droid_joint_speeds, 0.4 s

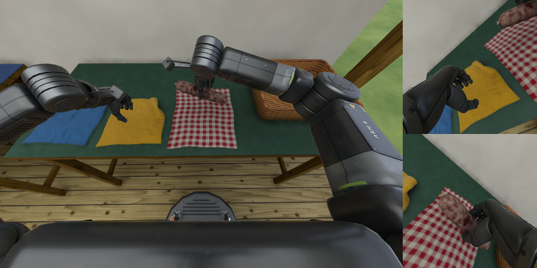R joints 86 17 -77 97 47 -92 74, 531 3 955, 0 0 -100, 100 1 0, 38, tips 15 20 124, 21 73 126, 4 74 126, -12 74 121, -28 70 109. L joints 64 71 -53 133 58 -82 57, 420 274 954, 0 0 -100, -100 0 0, 43, tips 15 -18 125, 21 -76 125, 4 -76 125, -12 -77 122, -27 -79 109. Torso joints 257. Base. Head 0 54. Camera 99 3 1331, 52 0 -85, 0 -100 0

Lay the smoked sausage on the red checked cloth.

[-0.10, 0.01, -0.06, 0.00, -0.10, 0.07, 0.03, 0.76, 0.000, 0.000, 0.000, 0.000, 0.000, 0.000, 0.000, 0.000, 0.000, 0.000, 0.000, 0.000, 0.000, 0.000, 0.000, 0.00, 0.00, 0.00, 0.00, 0.00, 0.00, 0.00, 0.56, 0.000, 0.000, 0.000, 0.000, 0.000, 0.000, 0.000, 0.000, 0.000, 0.000, 0.000, 0.000, 0.000, 0.000, 0.000, 0.000, 0.000, 0.001, 0.001, 0.00, 0.00]
